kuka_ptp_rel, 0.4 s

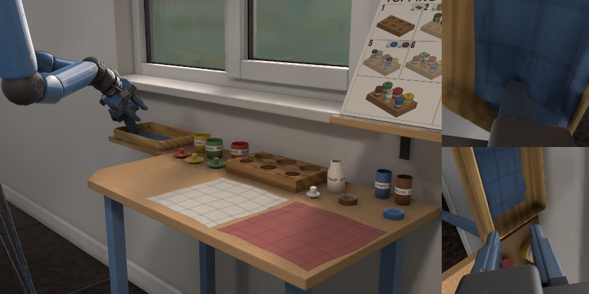R joints -29 5 93 -25 -58 -55, 579 -27 131, 72 0 -69, 69 0 72, 35. L joints -6 30 45 -3 -51 -83, 680 164 21, 41 0 -91, -91 0 -41, 0. Torso joints 734. Base. Camera -380 -1446 447, 66 71 -25, 73 -68 -1

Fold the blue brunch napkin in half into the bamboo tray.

L: PTP_REL {A1 -0.61, A2 2.91, A3 -5.12, A4 -0.42, A5 2.19, A6 0.93}
